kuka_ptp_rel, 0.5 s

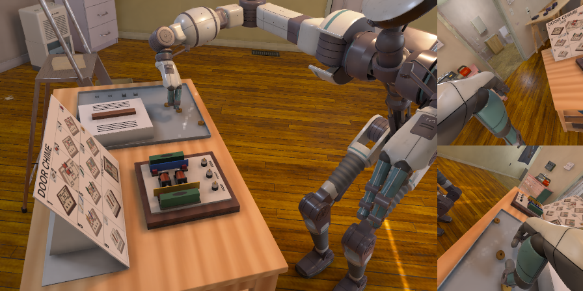R joints 126 102 -98 103 124 -69 -73, 497 -599 36, 0 0 -100, 41 91 0, 19, tips 24 31 133, 25 85 135, 9 54 92. L joints 129 70 -66 129 76 -94 60, 617 291 294, 0 0 -100, -100 -9 0, 119, tips 22 14 152, 30 -130 154, 6 -130 154. Torso joints 312. Base. Camera 1180 470 732, -54 -62 -57, -78 63 5

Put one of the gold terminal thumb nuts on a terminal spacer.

R: PTP_REL {A1 -2.30, A2 2.75, A3 -1.24, A4 3.81, A5 -2.78, A6 7.44, A7 6.40}
R: GRIP(19.0)
L: PTP_REL {A1 -0.02, A2 -0.05, A3 -0.02, A4 -0.05, A5 -0.03, A6 0.00, A7 -0.01}
